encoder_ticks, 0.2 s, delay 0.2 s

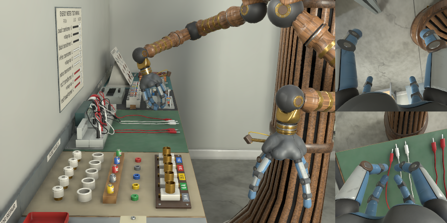R joints 60 76 -109 102 90 -87 10, 528 -308 82, -37 7 -93, 78 57 -26, 32, tips 0 -26 179, 25 0 178, 0 26 178, -25 0 178. L joints -25 -54 67 129 48 -97 96, 158 597 51, 0 0 -100, 45 -89 0, 195, tips 0 110 179, 110 0 179, 0 -110 179, -110 0 179. Torso joints 459. Base. Camera 550 1700 576, -3 -97 -25, -100 3 3
2726,2908,811,3207,3072,1053,2164,32,0,-26,179,25,0,178,0,26,178,-25,0,178,1762,1437,2805,3521,2598,942,3144,195,0,110,179,110,0,179,0,-110,179,-110,0,179,459,0,0,2048

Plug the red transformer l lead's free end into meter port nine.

2726,2903,805,3196,3106,1041,2169,32,0,-26,179,25,0,178,0,26,178,-26,0,178,1762,1438,2804,3520,2597,943,3143,195,0,110,179,110,0,179,0,-110,179,-110,0,179,460,0,0,2048
